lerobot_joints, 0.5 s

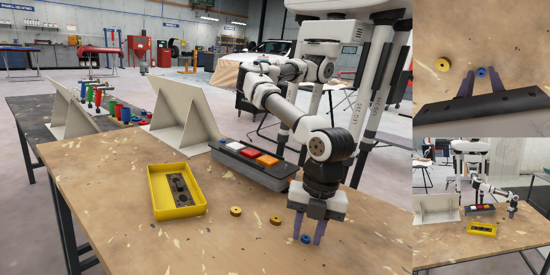R joints 10 87 -102 81 -91 77 -137, 745 297 16, 0 0 -100, -48 88 0, 33. Torso joints 683. Base. Camera 1222 463 407, -63 -69 -36, -75 65 6
{"j1.pos": 9.6, "j2.pos": 86.9, "j3.pos": -102.0, "j4.pos": 80.7, "j5.pos": -91.1, "j6.pos": 77.4, "j7.pos": -137.1, "grip.pos": 30, "t1.pos": 683.3, "forward.pos": 0.0, "left.pos": 0.0, "turn_left.pos": 0.0}

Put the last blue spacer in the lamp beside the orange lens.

{"j1.pos": 9.6, "j2.pos": 86.9, "j3.pos": -102.0, "j4.pos": 80.7, "j5.pos": -91.1, "j6.pos": 77.4, "j7.pos": -136.6, "grip.pos": 12, "t1.pos": 683.3, "forward.pos": 0.0, "left.pos": -0.1, "turn_left.pos": 0.0}
